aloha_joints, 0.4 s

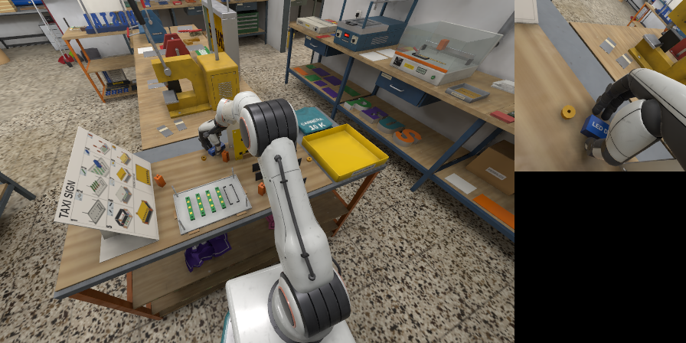R joints -4 41 80 26 35 -64, 797 133 38, 0 0 -100, 85 53 0, 46, tips 21 33 177, 33 100 178, 9 100 178, -14 57 94, -31 55 85. Torso joints 507. Base. Head -17 48. Camera 18 134 712, 63 -19 -75, -29 -96 0
[-0.067, 0.722, 1.389, 0.458, 0.609, -1.111, 0.34, 0.021, 0.033, 0.177, 0.033, 0.100, 0.178, 0.009, 0.100, 0.178, -0.014, 0.057, 0.094, -0.031, 0.055, 0.085, 0.507, 0.000, 0.000, 0.000, -0.294, 0.846]

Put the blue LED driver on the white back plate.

[-0.067, 0.721, 1.389, 0.459, 0.608, -1.111, 0.25, 0.021, 0.039, 0.177, 0.033, 0.093, 0.178, 0.009, 0.094, 0.178, -0.015, 0.057, 0.094, -0.030, 0.056, 0.085, 0.507, 0.000, 0.000, 0.000, -0.294, 0.846]
